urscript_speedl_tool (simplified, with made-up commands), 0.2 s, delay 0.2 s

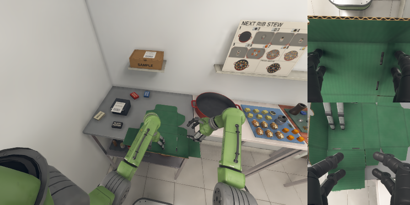R 220 628 368, -47 86 22, 20 -14 97, 53, tips 19 -35 146, 18 34 147, -18 34 147, -18 -35 147. L -9 747 351, 0 100 1, -98 0 18, 126, tips 18 75 146, 18 -74 147, -18 -74 146, -18 74 147. Base. Camera 761, 0 72 70, 100 0 0

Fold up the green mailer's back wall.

right: speedl(in_tool([-0.013, 0.045, -0.007, 0.42, 0.40, 0.37]), a=5)
right: rq_move(147)
right: set_thumb([0.000, 0.000, 0.000])
right: set_index([0.000, 0.000, 0.000])
right: set_middle([0.000, 0.000, 0.000])
right: set_ring([0.000, 0.000, 0.000])
left: speedl(in_tool([0.001, 0.000, 0.006, -0.03, -0.65, 0.00]), a=5)
left: rq_move(1)
left: set_thumb([0.000, 0.000, 0.000])
left: set_index([0.000, 0.000, 0.000])
left: set_middle([0.000, 0.000, 0.000])
left: set_ring([0.000, 0.000, 0.000])
set_base([0.000, 0.000, 0.00])
